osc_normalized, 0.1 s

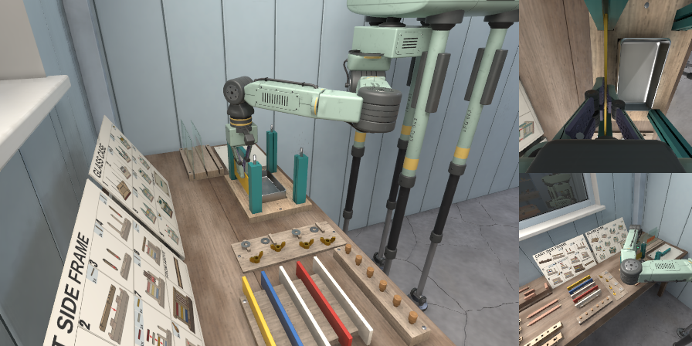R 670 34 821, 0 0 -100, -100 0 0, 3. Base. Camera 921 868 1252, -31 -84 -45, -94 35 -1

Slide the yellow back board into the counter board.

[-0.001, 0.002, -0.029, 0.000, 0.000, 0.000, 1.00, 0.000, 0.000, 0.000]
